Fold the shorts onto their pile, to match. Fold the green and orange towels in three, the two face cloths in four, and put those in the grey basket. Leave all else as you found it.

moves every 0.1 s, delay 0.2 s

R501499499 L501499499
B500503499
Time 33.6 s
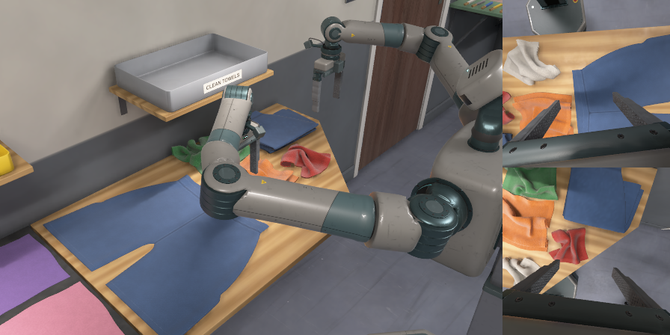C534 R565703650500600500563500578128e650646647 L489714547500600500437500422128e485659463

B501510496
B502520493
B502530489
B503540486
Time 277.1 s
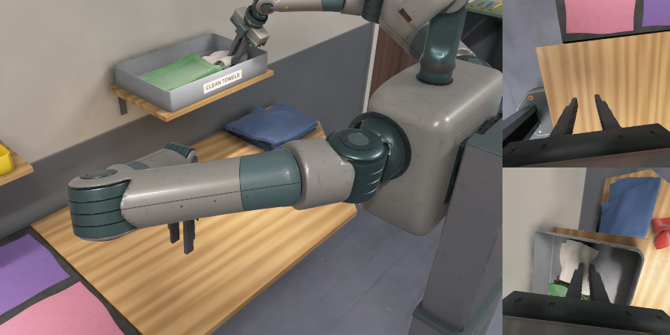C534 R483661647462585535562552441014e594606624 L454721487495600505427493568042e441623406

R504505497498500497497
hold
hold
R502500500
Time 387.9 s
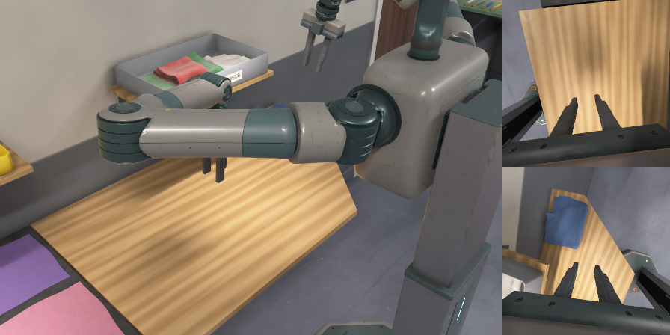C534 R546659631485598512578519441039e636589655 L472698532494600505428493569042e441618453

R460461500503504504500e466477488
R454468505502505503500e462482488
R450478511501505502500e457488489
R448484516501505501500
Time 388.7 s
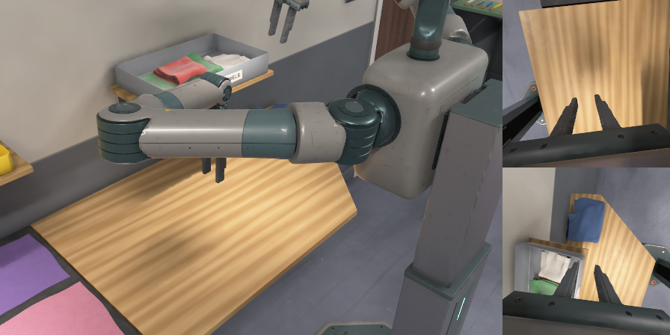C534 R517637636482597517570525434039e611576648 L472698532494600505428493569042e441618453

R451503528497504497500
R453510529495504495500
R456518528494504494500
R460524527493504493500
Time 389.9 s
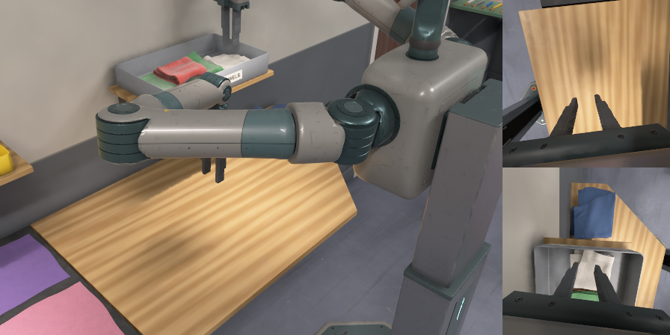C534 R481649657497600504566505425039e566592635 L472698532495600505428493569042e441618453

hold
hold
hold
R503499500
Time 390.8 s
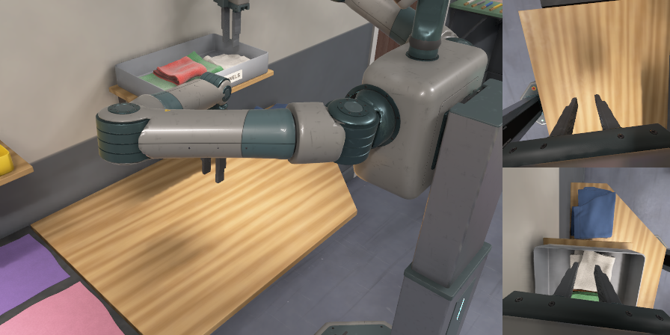C534 R481650658497600504566505425039e566593635 L472698532495600505428493569042e441618453

R501503501499502499497
R500508503498504499500
R499516506497507497500
R498521507496509497500
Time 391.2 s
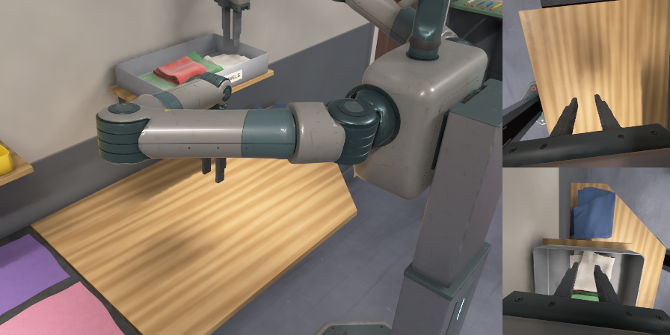C534 R481650658497600504565505424036e566593635 L472698532495600505428493569042e441618453

R498525506496509496500
R499525503496508497500
R502522501
R503517500
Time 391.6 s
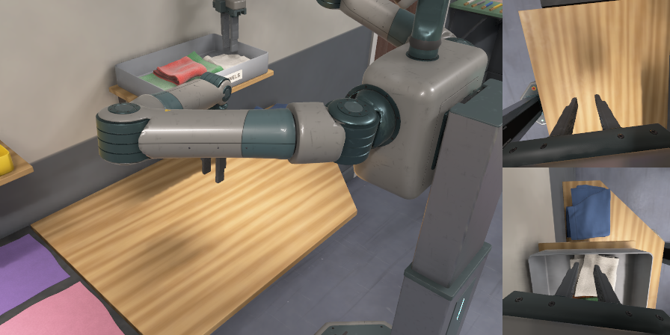C534 R480656660500600499558499419036e560598632 L472698532495600505428493569042e441618453

R503512500
R503508500
R502505499500500500497
R502503499500500500509
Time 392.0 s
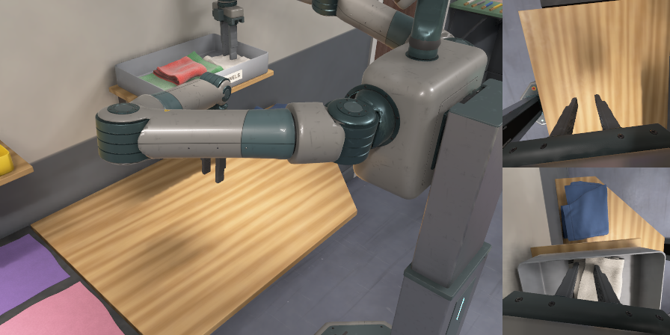C534 R480663661502600497555496416036e559602632 L472698532495600505428493569042e441618453

hold
hold
hold
hold
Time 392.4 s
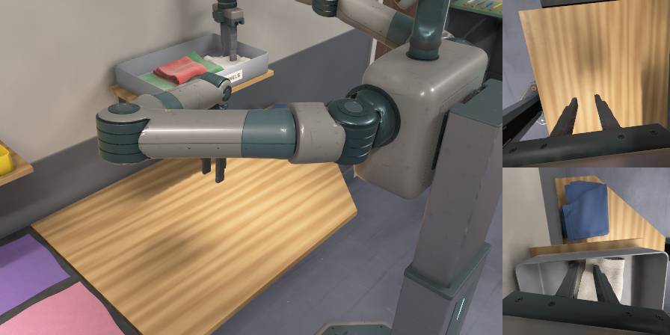C534 R480664661502600497554496416035e558603632 L472698532495600505428493569042e441618453

R503501499500500500494
R504500497500500500490
R505500497
R505500496500500501492
R505501496
R505501496500500500495
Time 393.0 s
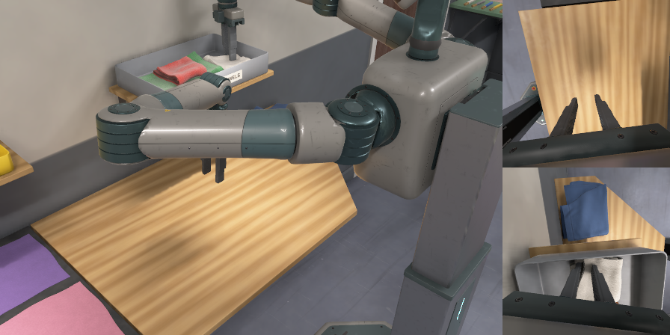C534 R480664660502600497554496416025e559603632 L472698532495600505428493569042e441618453

R505501496500500500500
R504501496500500500493
R505500495500500500494
R505501495
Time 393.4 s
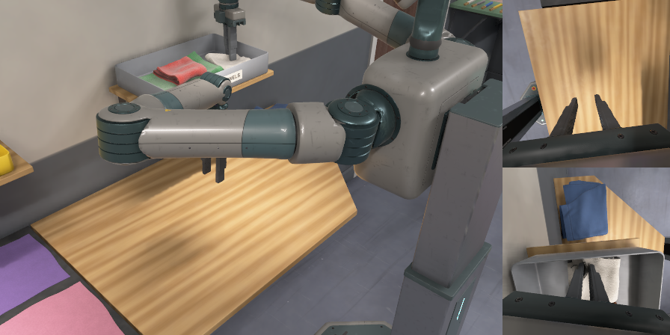C534 R481664659502600497554496416013e561602634 L472698532495600505428493569042e441618453

R505501495
hold
hold
hold
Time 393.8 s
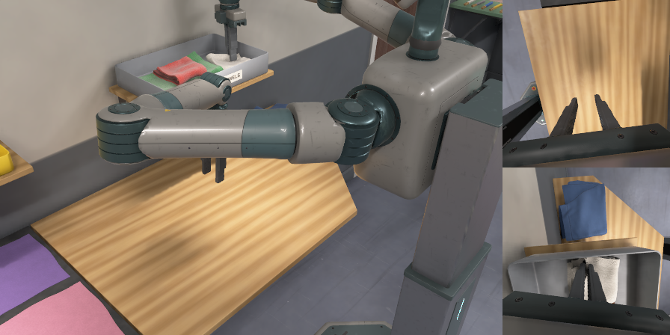C534 R482664658502600497554497416007e563601635 L472698532495600505428493569042e441618453

hold
R501501501500500500507
R500501503500500500514
R499501504
R499501504500500500507
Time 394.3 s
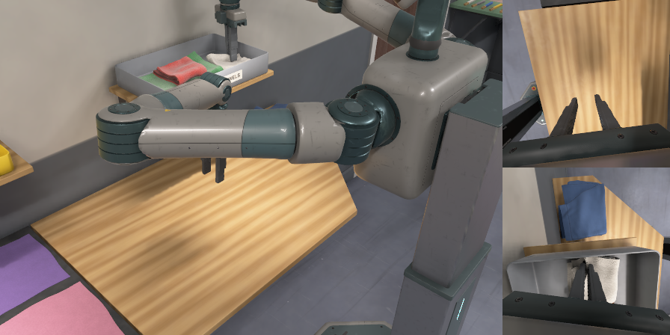C534 R482664657502600497554497416007e563601635 L472698532495600505428493569042e441618453

R499500504
R499501504500500500507
R499500505
R499501504500500501504
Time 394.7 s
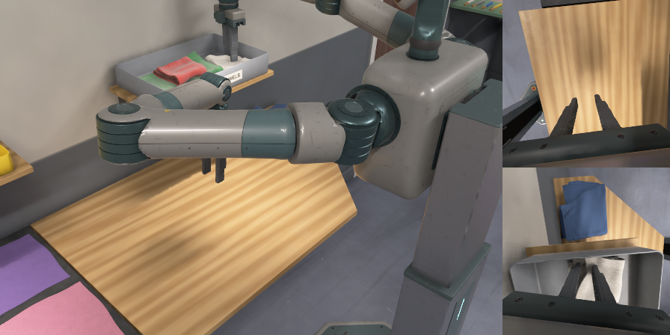C534 R481664659502600497554496416028e561602634 L472698532495600505428493569042e441618453

R499500504
hold
R501498502
R502496501
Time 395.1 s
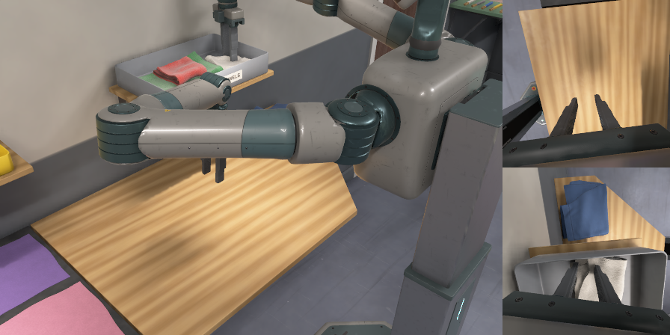C534 R480664660502600497554496416039e559603632 L472698532495600505428493569042e441618453

R502496500
hold
hold
hold
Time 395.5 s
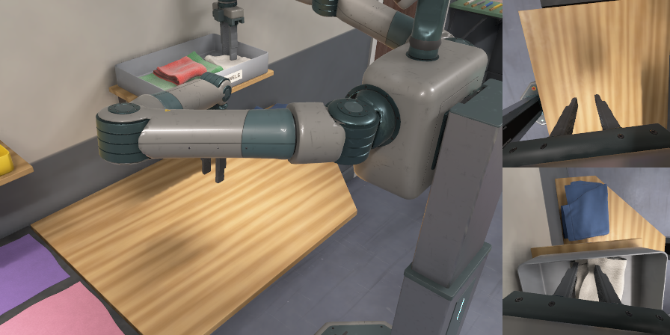C534 R480663661502600497554496416039e558603632 L472698532495600505428493569042e441618453

R503497498500500500493
R504496497500500500490
R505496496500500500493
R506498496500500500490
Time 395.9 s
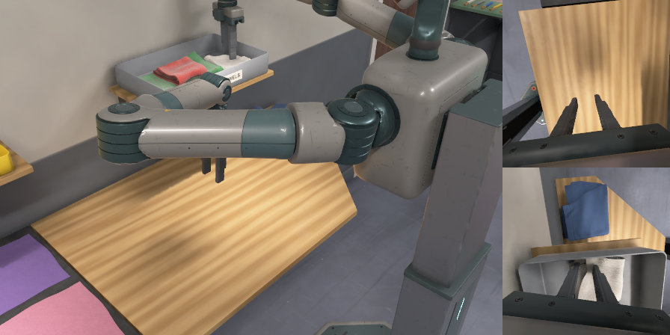C534 R480663661502600497554496416029e559602632 L472698532495600505428493569042e441618453

R506499496
R505499496500500500493
R505499495
R505499495500500500494
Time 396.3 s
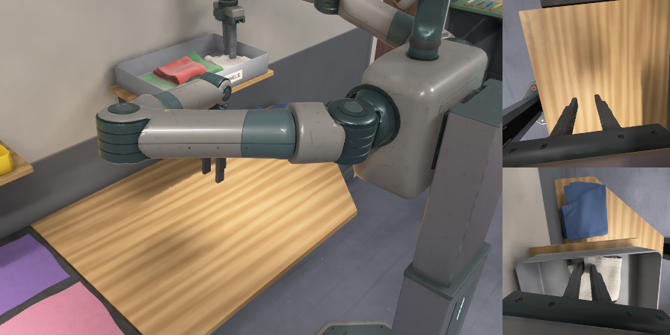C534 R481662659502600497554496416012e560601633 L472698532495600505428493569042e441618453

R506499495500500500494e501497500
R505499495
hold
hold
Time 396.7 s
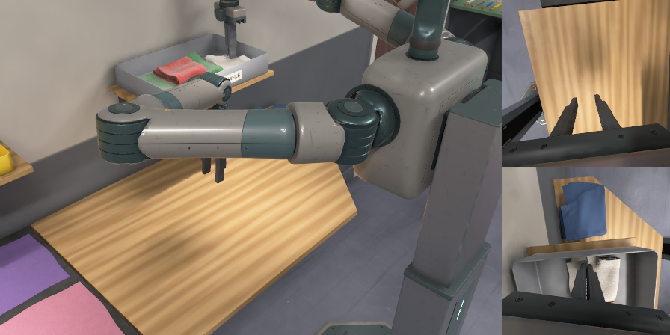C534 R482662658502600497554496416004e562600634 L472698532495600505428493569042e441618453

R503499499
hold
hold
hold
R501498501500499501500
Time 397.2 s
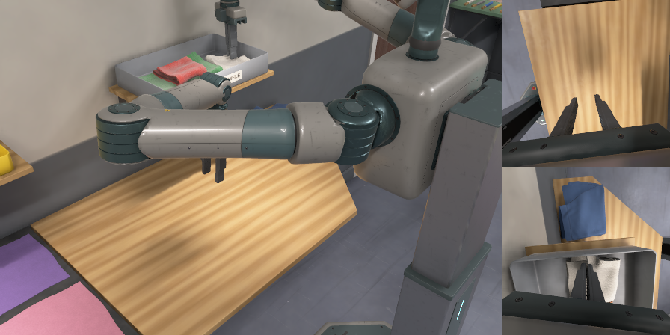C534 R482662657502600497554496416004e563599635 L472698532495600505428493569042e441618453

R499496502501497501500
R496495504502495502500
R493494505503494502500
R490496506503493502500
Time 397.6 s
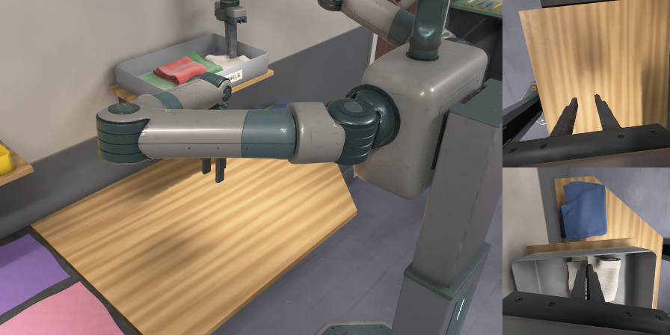C534 R482661658502600498556497417004e563599635 L472698532495600505428493569042e441618453

R489498506502492502500
R489501506502492502500
R490503506502493502500
R492503505502494502500
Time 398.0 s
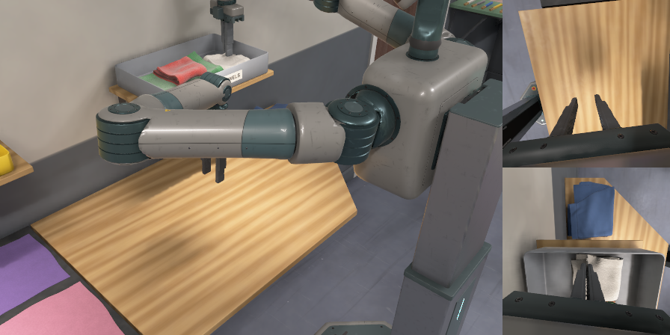C534 R478660660500600500563501422003e559599632 L472698532495600505428493569042e441618453

R495503504
R498501502501497501500
hold
hold
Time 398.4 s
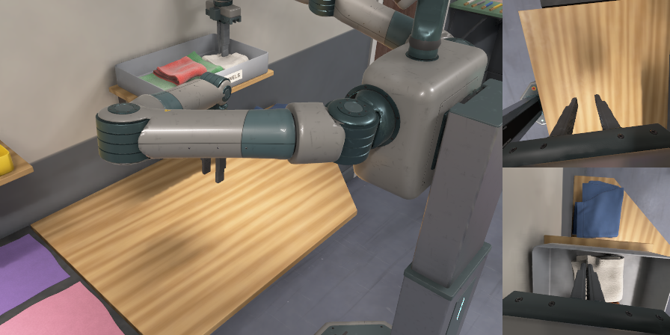C534 R474662662498600502567503426004e556601629 L472698532495600505428493569042e441618453

hold
R500499502501498502500
R496499504503496503500
R494499505504495504500
R494498505504495504500
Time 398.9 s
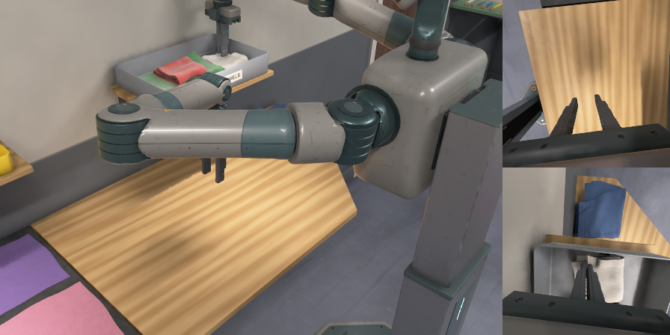C534 R473662662497600503569504428004e555602628 L472698532495600505428493569042e441618453

R497498503503496503500
hold
R501499500
hold
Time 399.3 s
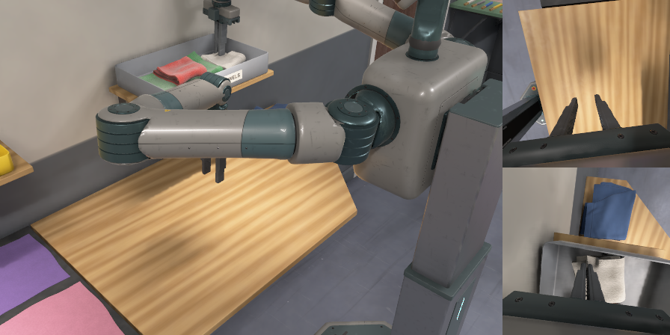C534 R471661664493600507573510432004e556601629 L472698532495600505428493569042e441618453

hold
hold
R502498501500500500513
R501497502500500501521
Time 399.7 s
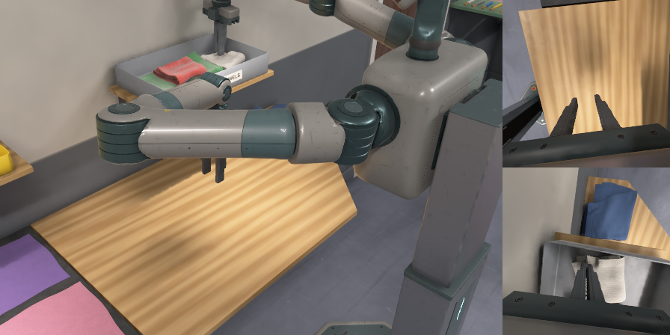C534 R471661664493599507573510432004e556601629 L472698532495600505428493569042e441618453

R500494502
R501492502501500502500
R503486501502500502500
R508480499502500502500
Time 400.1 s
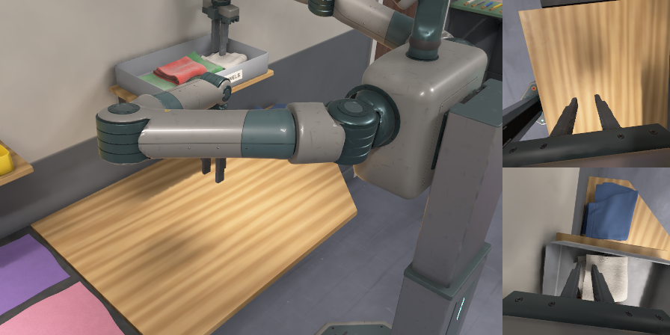C534 R470660665492599507573511432025e555601628 L472698532495600505428493569042e441618453

R515473494
R521471490501500501500
R518478491
R512488495
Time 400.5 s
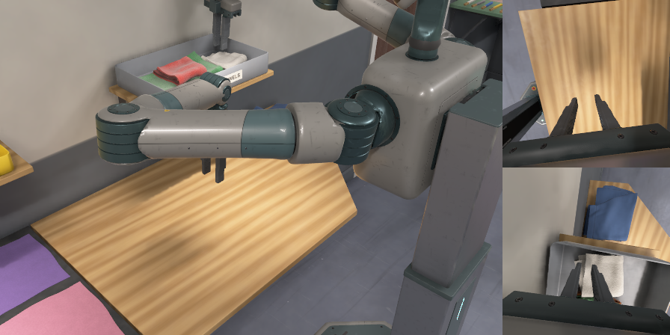C534 R472654664490599509573513433025e559597630 L472698532495600505428493569042e441618453

hold
hold
hold
hold
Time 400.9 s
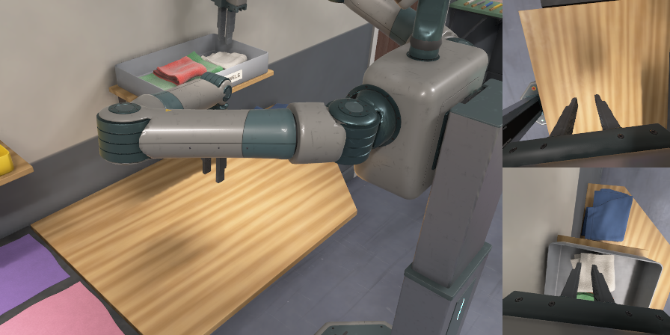C534 R476650663490599510573514433025e565593634 L472698532495600505428493569042e441618453

R499499501501499502497
R494500504503498504488
R488502507505497507500
R483505509507496509495
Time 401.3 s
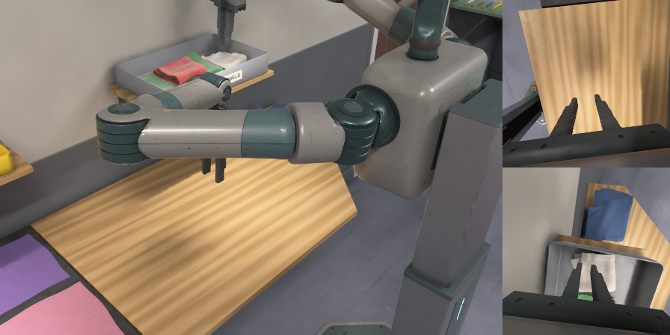C534 R475650663489599510573515433012e565593634 L472698532495600505428493569042e441618453

R481508510508495510500
R481510510508494511500
R483513509507494510500
R486517509506494510500
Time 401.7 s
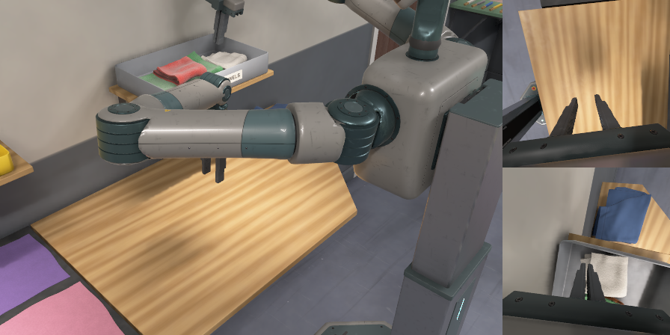C534 R469652666479596518574527438005e566594635 L472698532495600505428493569042e441618453

R490520507506495508500
R493522505505495507505
R497520502503497505505
R500517501
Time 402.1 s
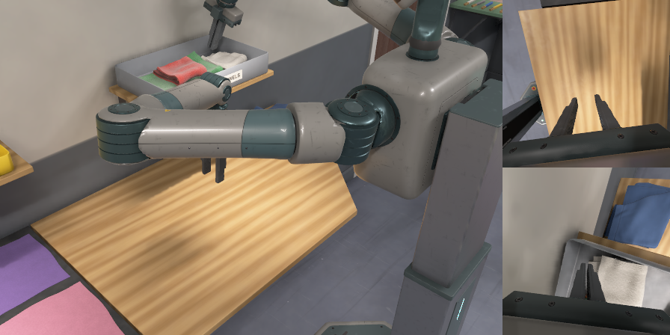C534 R464658669468592523574539446005e569597639 L472698532495600505428493569042e441618453

R501512500501500502497
R502508500
hold
hold
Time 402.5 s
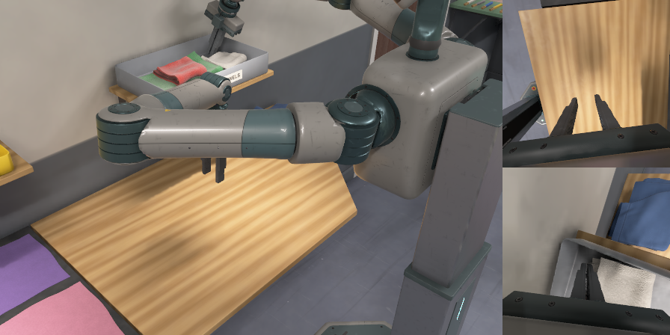C534 R463664670465590525574543448003e572600641 L472698532495600505428493569042e441618453

hold
R503502501500501500500
R506502502500503500500
R509502504500506500500
R513502506500509500500
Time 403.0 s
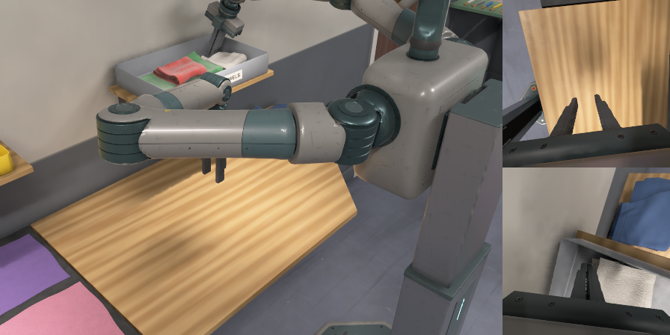C534 R463664670464590525574544448003e572600642 L472698532495600505428493569042e441618453

R514502506500510500500
R515502506500511500500e502496500
R515502506500511500500e501495499
R515502506500511499500
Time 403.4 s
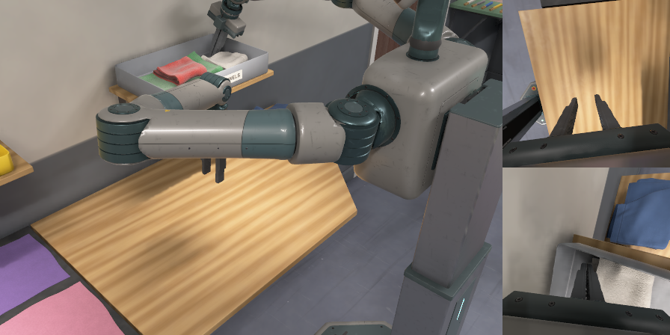C534 R466664671466590528569544442003e574599642 L472698532495600505428493569042e441618453

R514502505499509499500
R512502504499507499500
hold
hold
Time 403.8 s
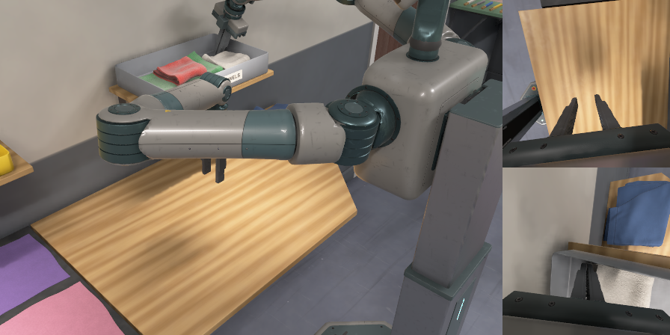C534 R470664672470590532561545435003e575597642 L472698532495600505428493569042e441618453

hold
hold
R503496500
R504489499499499498500
R505480496497498497500
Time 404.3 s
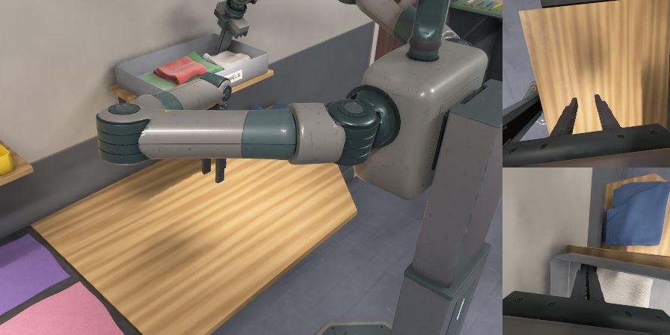C534 R471664673471590533559544432003e576596643 L472698532495600505428493569042e441618453

R507473492496497495500
R513471487494497494500
R518474482493496493500
R522481478492496492500
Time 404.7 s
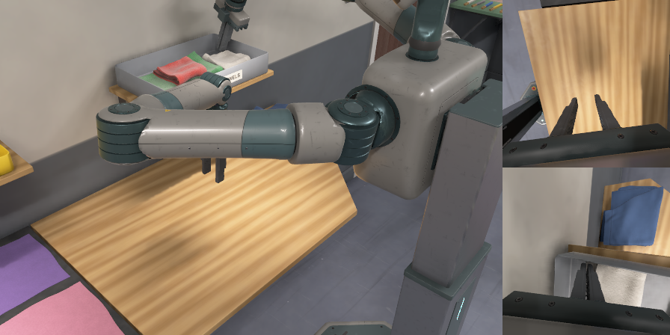C534 R472658672474592529562539432004e576594642 L472698532495600505428493569042e441618453

R524487476492496492500
R525492475492497492500
R526495475492497492500
R523498477493498492500
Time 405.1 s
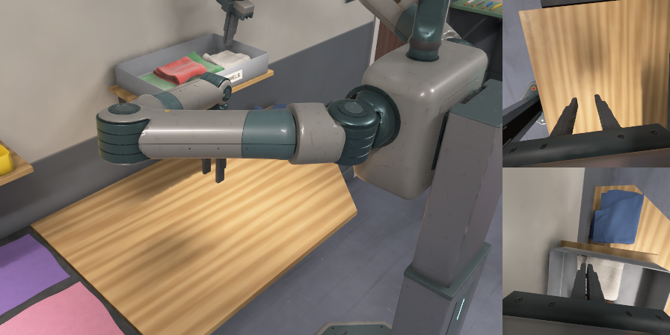C534 R479652664480596520568528432004e577590641 L472698532495600505428493569042e441618452

R519498481495498493500
R514499486496499495500
R510499490497499497500
hold
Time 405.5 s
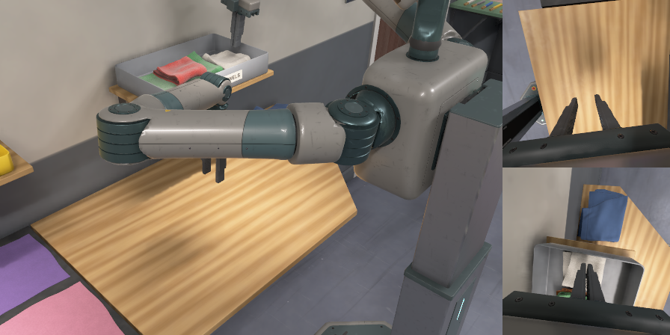C534 R485651657488599512572517432004e579589642 L472698532495600505428493569042e441618452

R504499498
hold
hold
hold
R504501498
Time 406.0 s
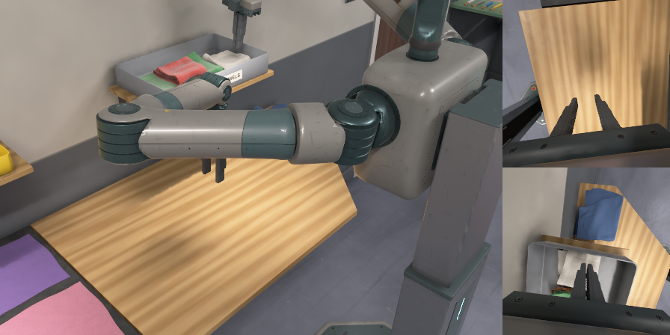C534 R487651655490599510572514433004e579589642 L472698532495600505428493569042e441618453

R506503497500500499500
R509507495499500499500
R510509494
R510513493498500498500
R508514495498500498500
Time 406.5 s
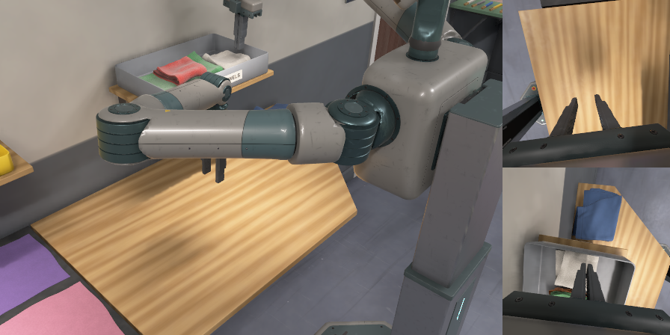C534 R488652653491599509573513432004e580589642 L472698532495600505428493569042e441618453

R504516498498500498500
R500515501
R496515504499500499500e489509497
R495514504499500499500
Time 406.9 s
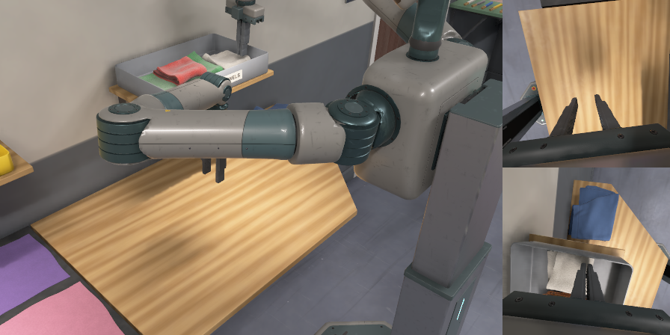C534 R490658652493599507573510432004e581591644 L472698532495600505428493569042e441618453

R494514503499499498500
R494512500499499498497
R494508497499499499500
R495503495499499500506
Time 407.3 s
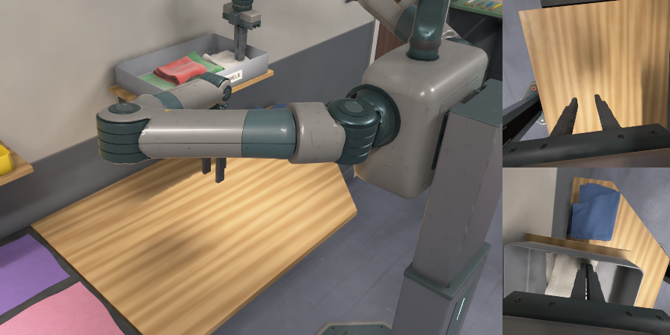C534 R488663653494600506573508432003e578594643 L472698532495600505428493569042e441618453

R497501496
hold
hold
hold
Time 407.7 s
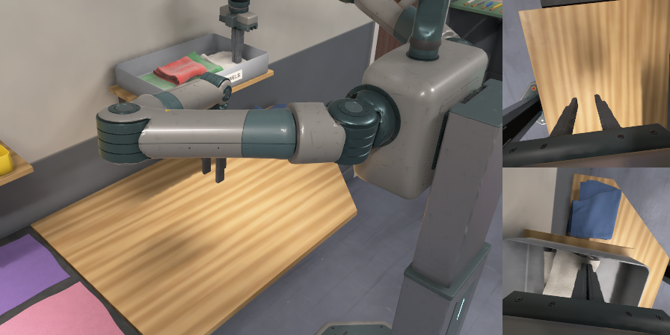C534 R486664652495600505574507433002e575595642 L472698532495600505428493569042e441618453

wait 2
R502495499
R503488499501500501508
R504478497502500503500
R507471496503500504510
R511467493504501505500
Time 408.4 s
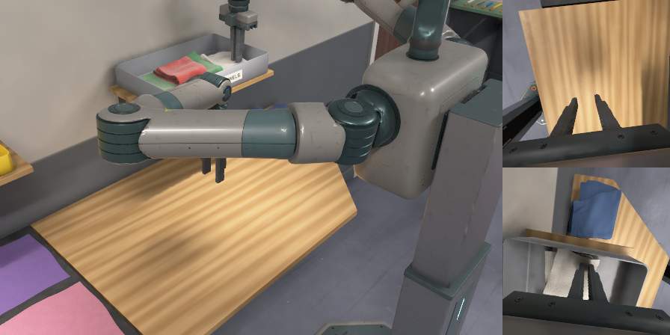C534 R486662652495600505574507433009e575595642 L472698532495600505428493569042e441618453

R514467490504501505509
R515468487504501505500
R516469487504501505508
R517471486505501506500
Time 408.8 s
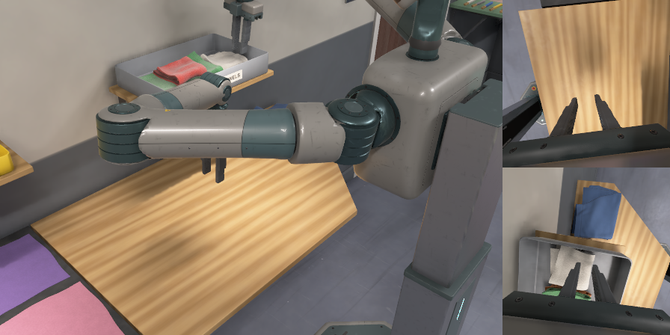C534 R489652649489599510573515433028e581588643 L472698532495600505428493569042e441618452

R518472486505500506504
R516477487505500505500e520482500
R514482490504500504500
R509490494
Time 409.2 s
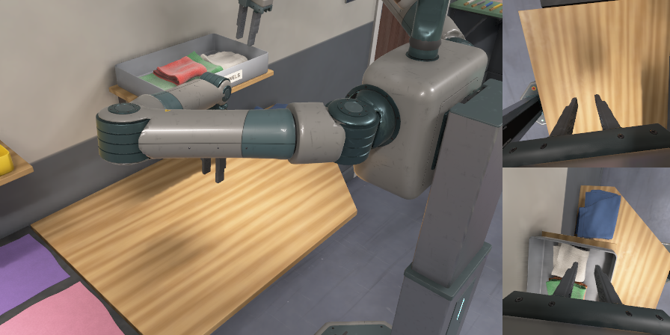C534 R494642645483597516571524434040e590581644 L472698532495600505428493569042e441618453

R505495497
hold
hold
hold
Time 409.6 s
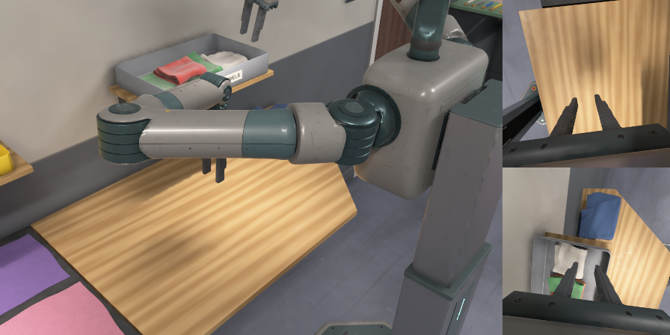C534 R496639643480596519570527434040e594577643 L472698532495600505428493569042e441618453

hold
R498500505
R493502512499501499497
R486506522498503498500
R481508529497504498500
